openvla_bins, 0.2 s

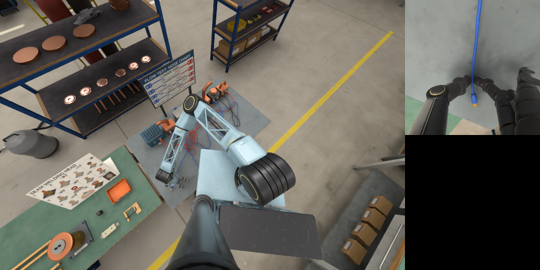R -233 358 1091, 1 39 92, 94 32 -14, 2, tips 0 -14 177, 30 106 172, 0 12 179, -30 95 176. Base. Head 5 68. Camera 1174, 0 -38 -92

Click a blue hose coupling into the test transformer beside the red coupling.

129 125 132 128 125 124 0 128 128 128 128 128 128 128 128 128 128 128 128 128 128 128 128 128
